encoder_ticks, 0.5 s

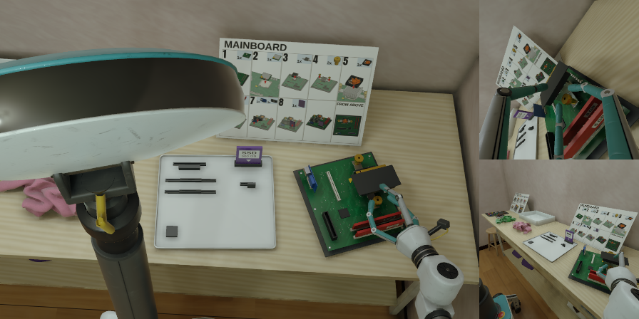R joints 123 106 -145 107 -11 17 -104, 571 -449 90, 83 42 -37, -33 -17 -93, 47, tips 0 -33 199, 24 14 199, -25 14 199. Torso joints 278. Base. Camera -145 -156 1472, 48 6 -88, 17 -98 3
3445,3257,397,3266,1924,2244,868,47,0,-33,199,24,14,199,-25,14,199,278,0,0,2048

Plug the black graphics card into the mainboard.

3444,3259,387,3276,1982,2230,804,48,0,-31,199,26,15,199,-26,15,199,279,0,0,2048
